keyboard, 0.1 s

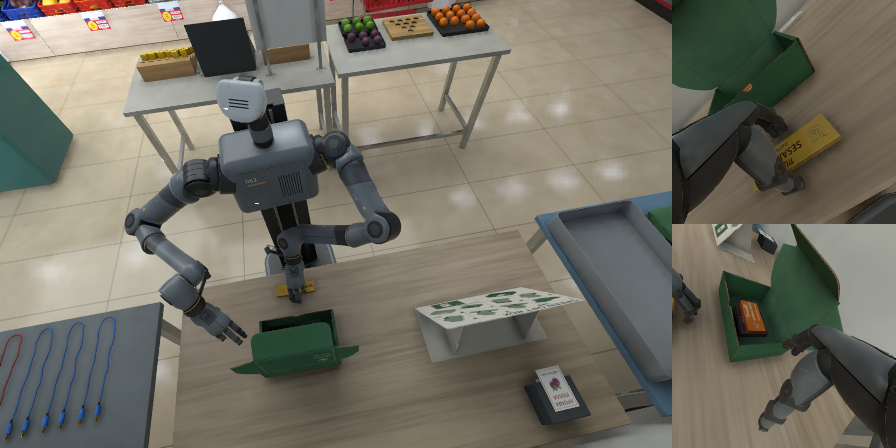R -384 1039 297, 0 100 0, 81 0 -59, 96, tips 16 -13 122, 29 106 124, 6 107 125, -13 40 67. L -200 1179 482, 1 100 1, -15 -1 99, 73, tips 16 -2 123, 28 -91 124, 6 -92 124, -13 -41 66. Base. Camera 1975, -3 83 55, 100 4 0

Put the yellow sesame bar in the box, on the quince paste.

L> x6 thumb 0 -4 0 index -1 4 0 middle 0 2 0
